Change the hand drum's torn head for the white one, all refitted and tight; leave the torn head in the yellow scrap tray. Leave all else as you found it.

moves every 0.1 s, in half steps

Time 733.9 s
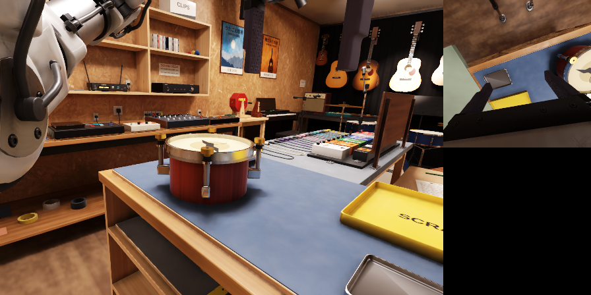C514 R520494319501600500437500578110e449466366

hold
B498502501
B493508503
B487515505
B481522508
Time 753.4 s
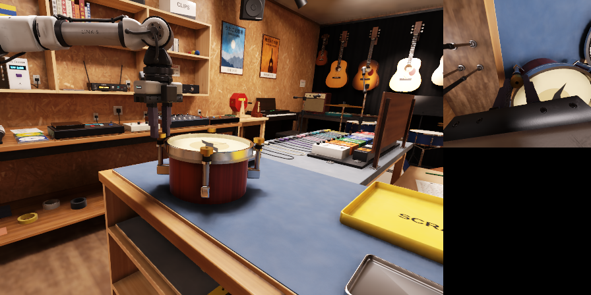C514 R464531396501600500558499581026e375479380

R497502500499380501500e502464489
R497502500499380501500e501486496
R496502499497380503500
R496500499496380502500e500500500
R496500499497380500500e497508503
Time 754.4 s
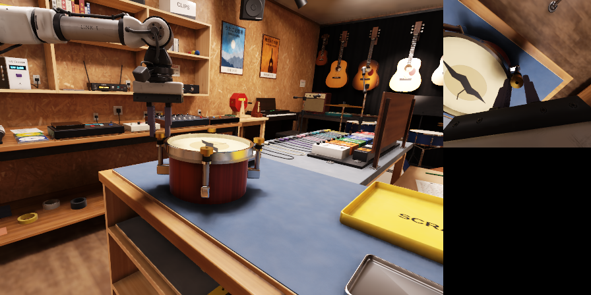C514 R464531396500600500400500494026e375474378

R497500497499382501500
R499500499499382501500e500508503
R499500499499388501510
R500500497499430501500
R500500497499474501500
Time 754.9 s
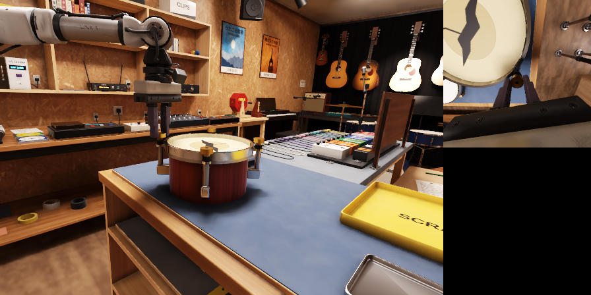C514 R463531396500600501449501414026e375475378

hold
hold
hold
hold
hold
R500500500500548500500
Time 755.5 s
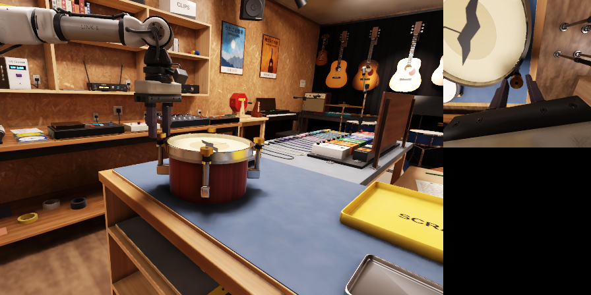C514 R464531396500600500450500414036e375474378

R500500500500596497500
R500502500500614497500e499532510
R500502500500614500500
R500498500501614501500e506524508
R501500501500614500500
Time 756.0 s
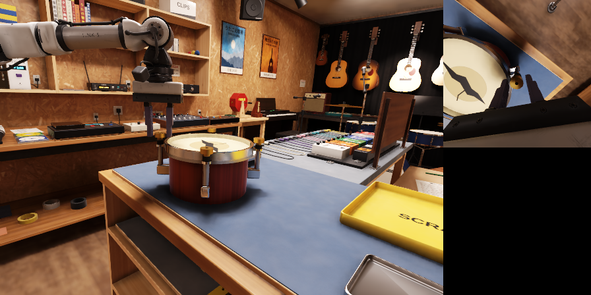C514 R463531396500600500400500506036e375483381

R500500500500614500500e503520506
R500500500500614500500
R500500500501614499500e503522506
R500500500501614499500
R500500500500614500500e501504501
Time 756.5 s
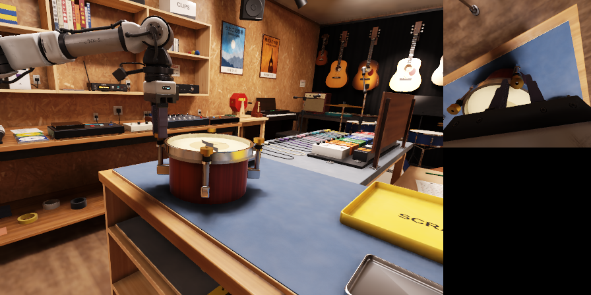C514 R463531396500600500457500590036e376489383

R500500500500614500500e498482496
R500500500500614500500
R500500500500614500500e503512503
R500500500501614499500e500500500
R500500500501614499500e496484496
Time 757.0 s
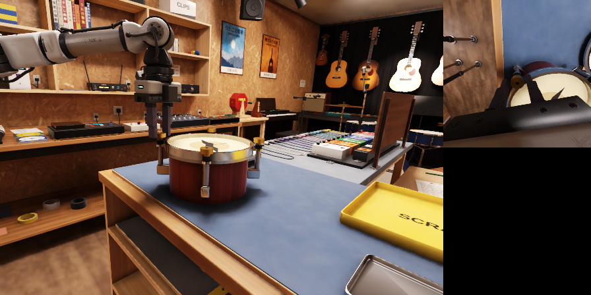C514 R463531396500600500559500581036e376489383

R500500500500614500500
R500500500500614500500e500514503
R500502500500614500500e499494499
R500500500501614499500e500486497
R500498500501614499500e500502500
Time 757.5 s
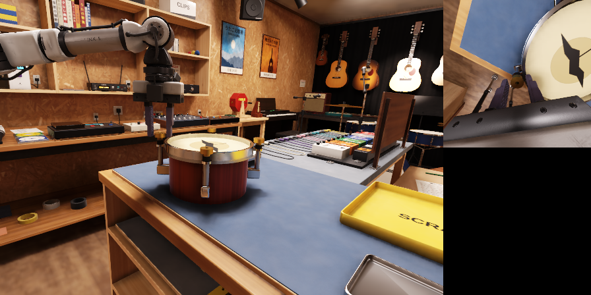C514 R464531396500600500599500487036e376488382

R500500500500606500464
R500502500500566500500e503512503
R500500500500524500500
hold
hold
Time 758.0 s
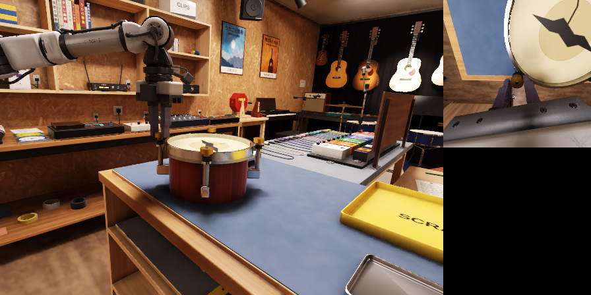C514 R464531396500600500586500449026e376490383

hold
R500500500500492500500
R500500500500450500500
R500500500500406500500e496482496
R500500500500386500500
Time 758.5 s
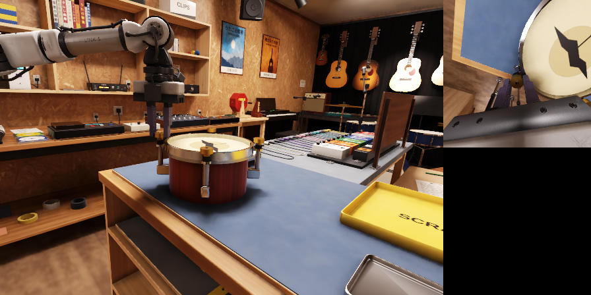C514 R464531396500600500600500494026e376488382

R499500501500382500500e495474493
R499500501499382501500
R497500500499382501500e494472492
R497500500500380500500
R497500500499380501500e498468490
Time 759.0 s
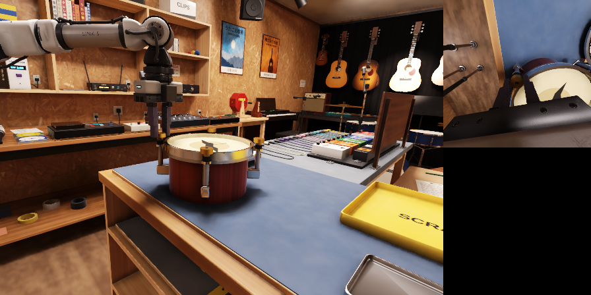C514 R464531396500600500559500581026e375481381

R497500500499382501500
R497500500499382501500e499466489
R497500500499382501500e501478493
R496500499499382501500e500498500
R496500499499382501500
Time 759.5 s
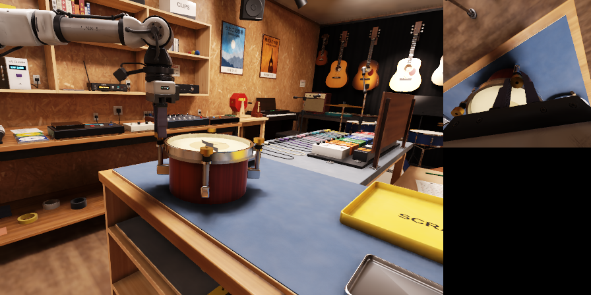C514 R464531396500600501445499583026e375476379

R497500497497382500500e500502500
R497500497497380500500
R497500497497380500500e499496499
R497500497497382500500e500506503
R497500497497382500500
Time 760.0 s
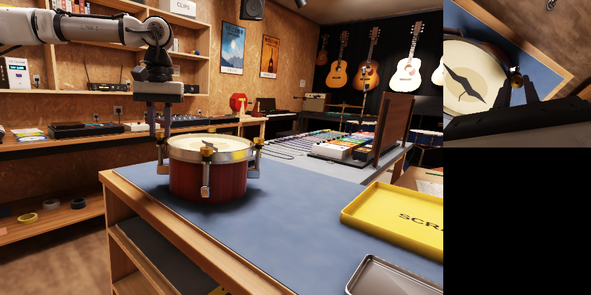C514 R464530396500600500401500487026e375475379

R499500499497382500500e500510503
R499500499499382501500
R499500499499382501500
R499500499500390500500
R500496500500432500500
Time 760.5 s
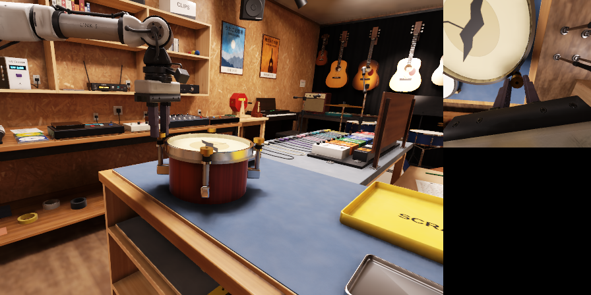C514 R463530396500600500461500408026e375473378

R500494500500476500500
R500494500500496500500
hold
hold
hold
R501486499e500504503
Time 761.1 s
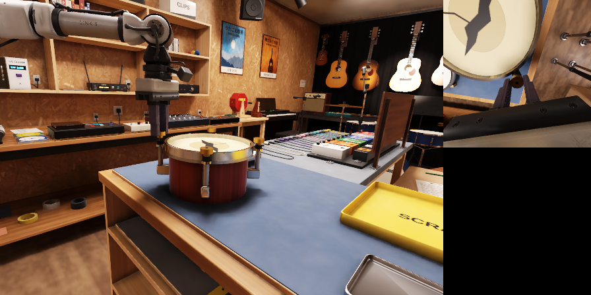C514 R463530396500600500465500406026e375472377

R501470499e500512506
R500464500e503506503
R500464500
R500476500
hold
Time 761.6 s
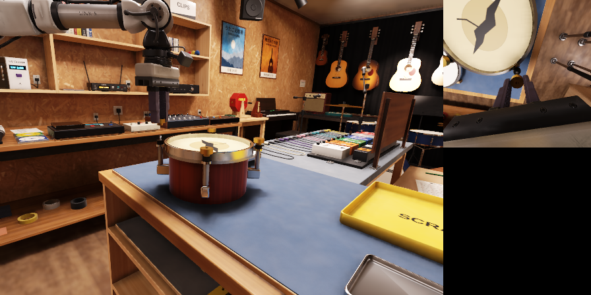C514 R463521396500600500465500406026e375472377

hold
hold
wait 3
R490502526500518500500
R477504555500538500500
R467508581500554500500e490528508
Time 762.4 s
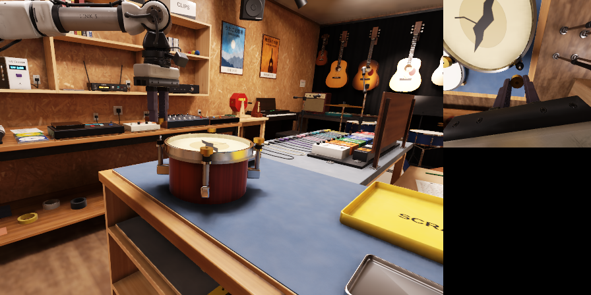C514 R461522401500600500452500412026e374475378

R462510595500564500500e490530508
R461516599503572500500e496534510
R460528597503578500500e501536511
R466552585503584500500e502544513
R472574569503588500500e502548513
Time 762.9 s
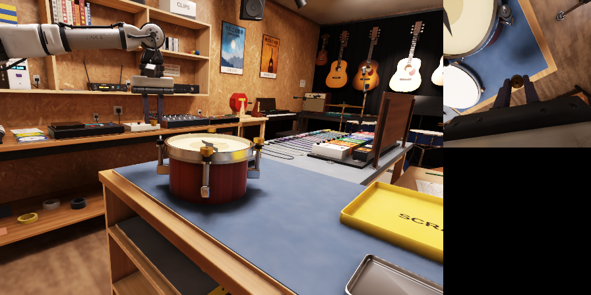C514 R450529426500600499407500462026e374484381

R480592549503584500500e496556510
R489602530501576501500e498558509
R494602519500568500500e497554506
R496592513501558499500
R496568507501536499500
